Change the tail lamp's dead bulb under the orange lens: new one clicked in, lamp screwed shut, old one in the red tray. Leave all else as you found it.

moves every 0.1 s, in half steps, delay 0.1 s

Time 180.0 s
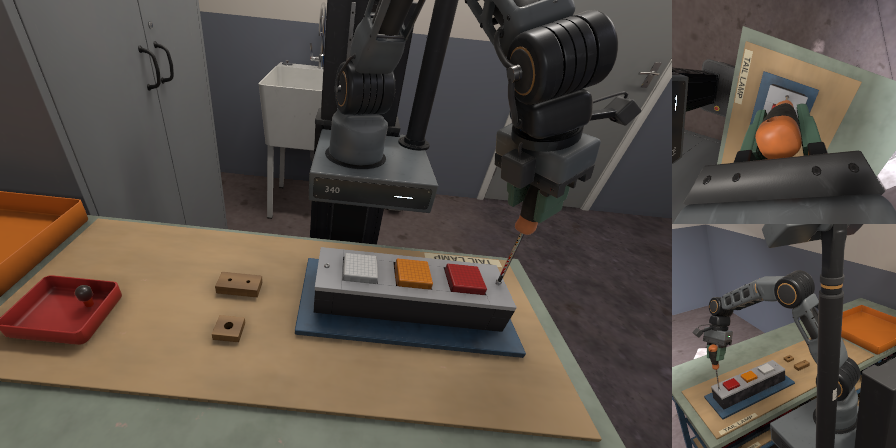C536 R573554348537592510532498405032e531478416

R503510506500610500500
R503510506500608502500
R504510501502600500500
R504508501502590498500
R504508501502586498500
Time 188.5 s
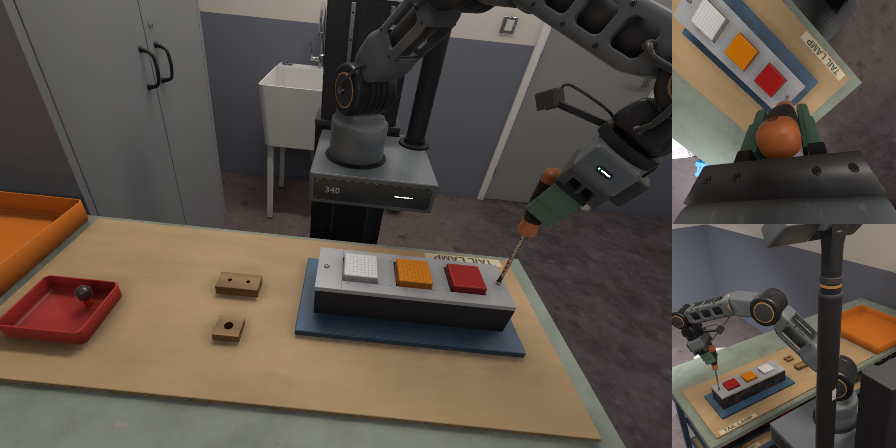C536 R575555347473592528568498573032e548491405

R500488498498502500500
R500486500498470500500
R501490504500446500500
R503496504500420500500
R502498502500398500500
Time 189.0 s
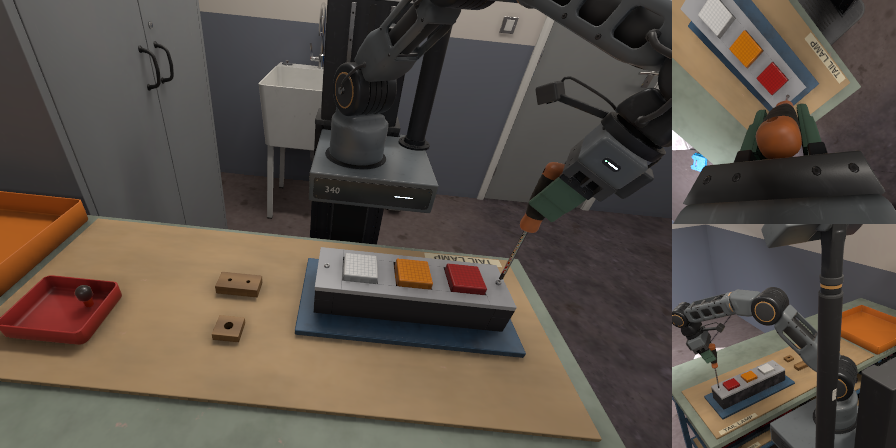C536 R576553347468592521552499585032e548490406

R503498504500390500500
R501498506500390502500
R499498504502388502500
R499498504502388502500
R499498504500390500500
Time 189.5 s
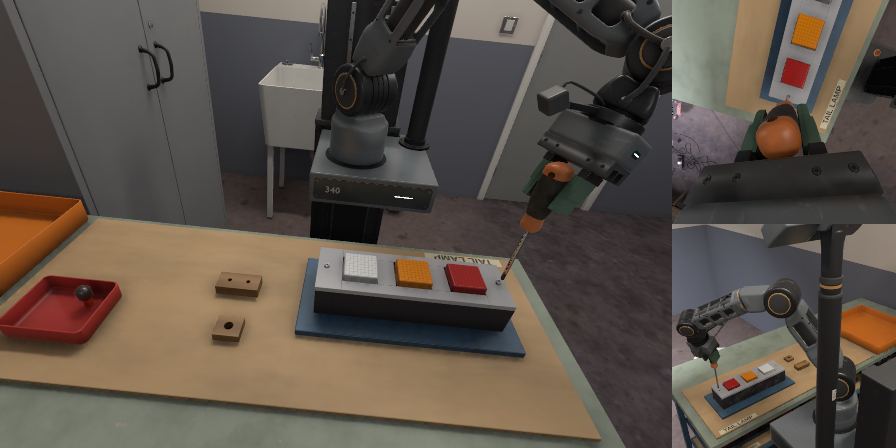C536 R576553348466592483452499588032e545480419

R499498504500390500500
R497498505502388502500
R494500503502390502500
R496500501500400500500
R496498499500412500500
